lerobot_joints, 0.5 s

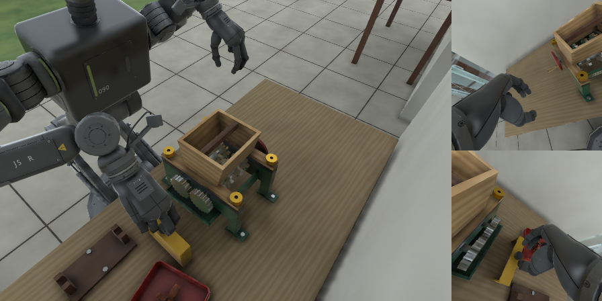R joints 112 54 -92 119 66 -80 71, 513 -204 913, -1 0 -100, 100 -7 -1, 32, tips 15 23 125, 24 70 125, 6 70 125, -10 40 66, -22 39 60. L joints 152 62 -102 140 95 -91 86, 356 215 1017, 0 0 -100, -99 -17 0, 38, tips 15 -20 124, 24 -74 126, 6 -74 125, -10 -40 66, -22 -39 60. Torso joints 176. Base. Camera 781 -344 1455, -39 53 -76, 78 62 3
{"right_j1.pos": 112.1, "right_j2.pos": 54.3, "right_j3.pos": -92.2, "right_j4.pos": 119.2, "right_j5.pos": 65.5, "right_j6.pos": -80.3, "right_j7.pos": 70.9, "right_grip.pos": 34, "right_thumb_x.pos": 14.9, "right_thumb_y.pos": 23.0, "right_thumb_z.pos": 124.6, "right_index_x.pos": 24.0, "right_index_y.pos": 70.5, "right_index_z.pos": 125.1, "right_middle_x.pos": 6.2, "right_middle_y.pos": 70.0, "right_middle_z.pos": 125.3, "right_ring_x.pos": -10.3, "right_ring_y.pos": 40.0, "right_ring_z.pos": 65.8, "right_little_x.pos": -21.7, "right_little_y.pos": 39.2, "right_little_z.pos": 59.5, "left_j1.pos": 152.0, "left_j2.pos": 61.7, "left_j3.pos": -101.6, "left_j4.pos": 140.5, "left_j5.pos": 94.6, "left_j6.pos": -91.5, "left_j7.pos": 85.6, "left_grip.pos": 40, "left_thumb_x.pos": 15.4, "left_thumb_y.pos": -20.3, "left_thumb_z.pos": 124.3, "left_index_x.pos": 23.8, "left_index_y.pos": -73.5, "left_index_z.pos": 125.6, "left_middle_x.pos": 6.3, "left_middle_y.pos": -73.8, "left_middle_z.pos": 125.0, "left_ring_x.pos": -9.8, "left_ring_y.pos": -40.1, "left_ring_z.pos": 65.9, "left_little_x.pos": -21.7, "left_little_y.pos": -39.4, "left_little_z.pos": 59.8, "t1.pos": 175.7, "forward.pos": 0.0, "left.pos": 0.0, "turn_left.pos": 0.0}

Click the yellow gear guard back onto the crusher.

{"right_j1.pos": 107.9, "right_j2.pos": 54.7, "right_j3.pos": -93.8, "right_j4.pos": 119.9, "right_j5.pos": 60.5, "right_j6.pos": -77.6, "right_j7.pos": 72.8, "right_grip.pos": 34, "right_thumb_x.pos": 14.8, "right_thumb_y.pos": 22.9, "right_thumb_z.pos": 124.6, "right_index_x.pos": 23.6, "right_index_y.pos": 70.8, "right_index_z.pos": 125.0, "right_middle_x.pos": 6.3, "right_middle_y.pos": 69.9, "right_middle_z.pos": 125.3, "right_ring_x.pos": -9.9, "right_ring_y.pos": 39.9, "right_ring_z.pos": 65.5, "right_little_x.pos": -21.4, "right_little_y.pos": 38.9, "right_little_z.pos": 59.3, "left_j1.pos": 152.0, "left_j2.pos": 61.8, "left_j3.pos": -101.6, "left_j4.pos": 140.4, "left_j5.pos": 94.6, "left_j6.pos": -91.5, "left_j7.pos": 85.6, "left_grip.pos": 40, "left_thumb_x.pos": 15.5, "left_thumb_y.pos": -20.5, "left_thumb_z.pos": 124.3, "left_index_x.pos": 23.6, "left_index_y.pos": -74.0, "left_index_z.pos": 125.7, "left_middle_x.pos": 6.4, "left_middle_y.pos": -73.8, "left_middle_z.pos": 125.0, "left_ring_x.pos": -9.8, "left_ring_y.pos": -40.0, "left_ring_z.pos": 65.8, "left_little_x.pos": -21.6, "left_little_y.pos": -39.4, "left_little_z.pos": 59.9, "t1.pos": 175.7, "forward.pos": 0.1, "left.pos": 0.0, "turn_left.pos": 0.0}
